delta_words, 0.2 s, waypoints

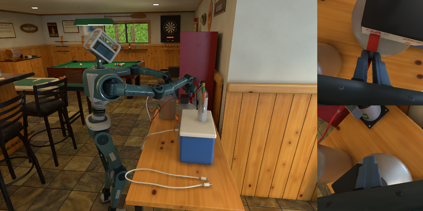R 269 511 1583, 23 81 54, 81 15 -56, 0. L 143 540 1594, 40 92 -6, -14 -1 -99, 10. Base. Camera 1605, 0 36 93, 100 1 0

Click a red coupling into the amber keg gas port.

R left 1 up 1 open 1 L left 3 tipaway 0 close 10 B500500500
